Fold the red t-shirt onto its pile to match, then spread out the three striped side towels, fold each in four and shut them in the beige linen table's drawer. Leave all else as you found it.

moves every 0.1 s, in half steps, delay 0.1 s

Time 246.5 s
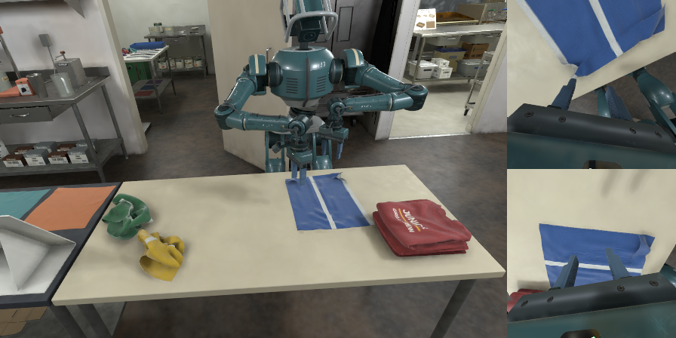C532 R530657474500600493471507595051e463605513 L580656513499600494430504571052e655596521

R423496555498526498500e417494548 L546494486497534496500
R436498546498522498500 L540498489497528496500
R453500535498514498500 L529498492496520498500
R473502519500508500500 L517500496498510500500
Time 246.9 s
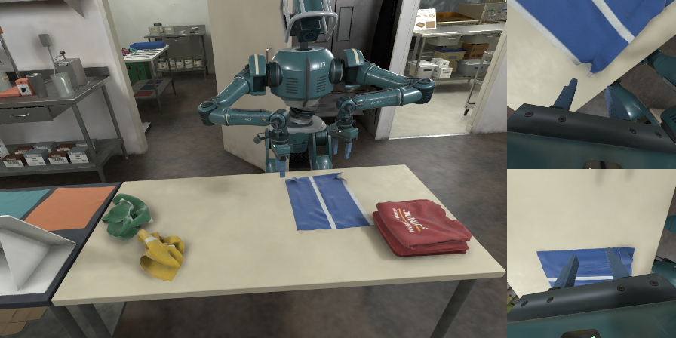C532 R517656484500600491485509598051e449604523 L588655511500600492445507583052e662593526

hold
hold
hold
hold
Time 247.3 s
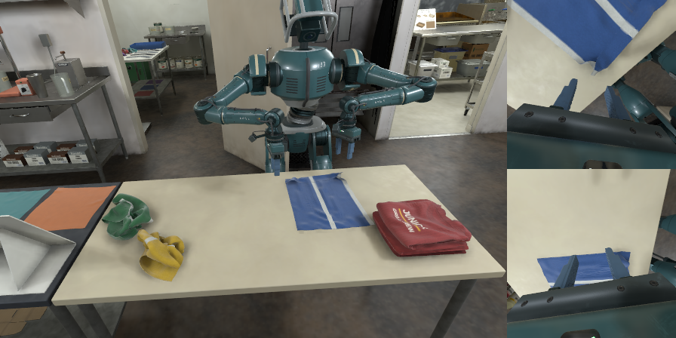C532 R515656485500600491488509599051e448604523 L589655511500600491447507584052e663593527

hold
R509500493502496500500 L492502499502494500504
R520502484504494500503 L484504498504486500514
R533506478504490500500 L476508497504476500500
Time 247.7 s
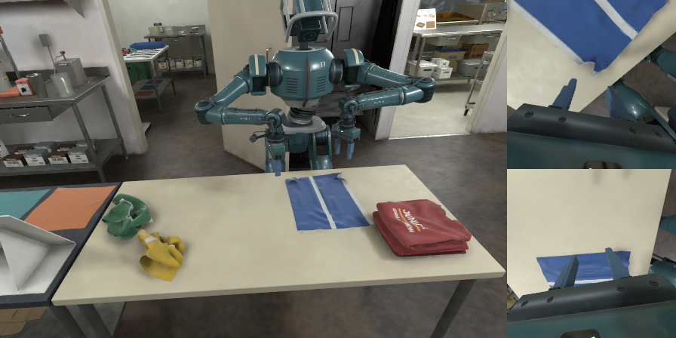C532 R517656484500600492485508599052e450604521 L588656511500600493443506582063e661593525

R542508473504486500504 L468510496506470503511
R544510471506484501500 L466512496506468503500
R546514471506484501500 L466516496504466502508
R546518471504482500500 L466518496504466500500
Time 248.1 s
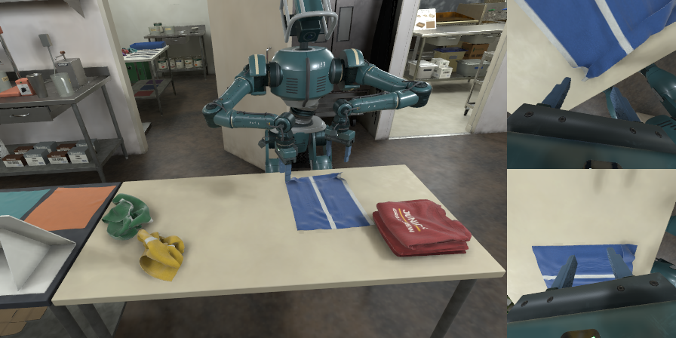C532 R526658478500600497475503597056e460606515 L581659510500600496425502566082e655597521

R546520471502482500503 L466520496504468500508
R544520473502482500500 L466522496504468500500
R543522475502480500500 L468524496502466502506
R545526475502480500500 L468524494502466502500
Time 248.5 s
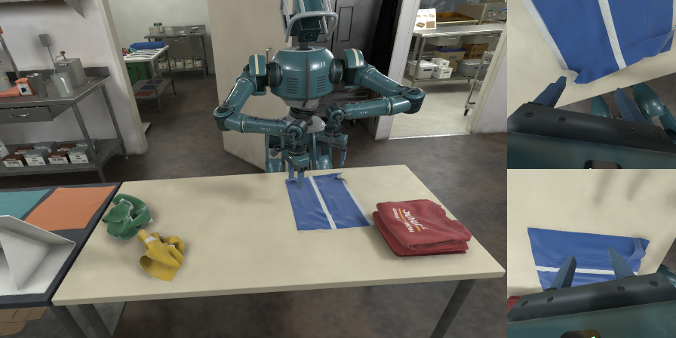C532 R536663472500600499461501592059e471607510 L574663509500600499411500546095e648602517

R545526475502480500500 L468526494502468500505
R545526475500478500500 L468526494502468500500e465514488
R543528475500478500500 L468528494500468500505e469516490
R545532477500476500500 L470530494500468500500
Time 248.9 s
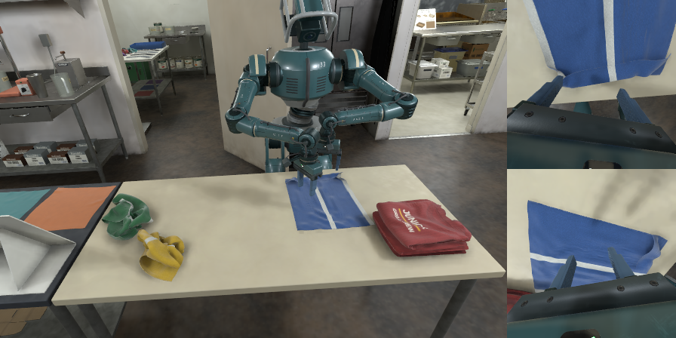C532 R547670466500600501445499584059e483609507 L566670507500600501402500520105e641606515

R545538477500476500500 L470534494500466500503
R545544479498474500500 L471538492498466502500
R543546481498474500500 L473542493500468502500
R534538484498478500500 L479536493500474500500
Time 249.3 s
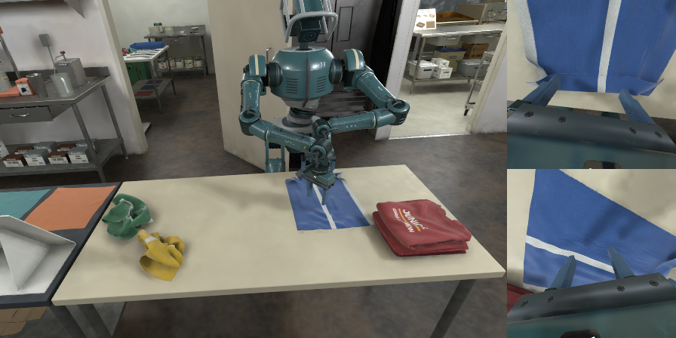C532 R555678462500600501432499573059e496612507 L561677506500600501400500498108e634612515

R526528489498484500500 L485524494500482500500
R513514494 L492512497500490500500
L496504500
R500500500500500500500
